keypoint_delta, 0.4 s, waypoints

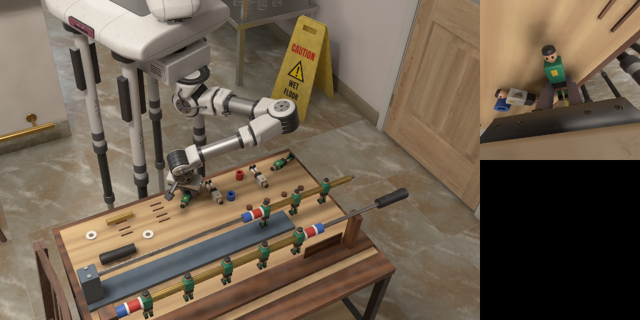R -125 1340 1282, 10 94 33, -96 0 29, 24. Base. Camera 1371, 3 68 74, 100 -4 0

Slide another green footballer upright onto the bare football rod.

R500488501478500506522500492
